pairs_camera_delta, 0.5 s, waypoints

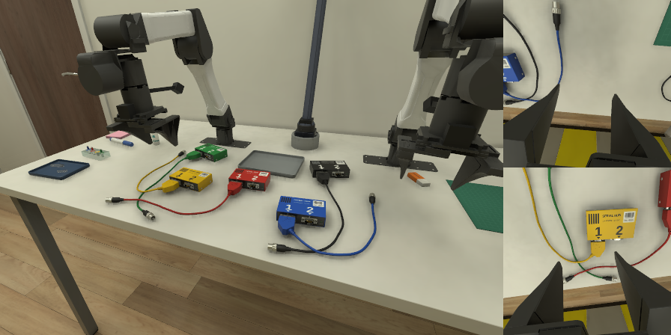R -228 -69 628, 7 88 46, 95 9 -31, 75. L 312 18 436, -4 91 41, 88 23 -43, 75. Camera 1138, -2 -90 -44

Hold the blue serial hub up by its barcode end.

L: position x=-55 y=+14 z=+24 rotation rx=-4.1 ry=+24.2 rz=+21.5
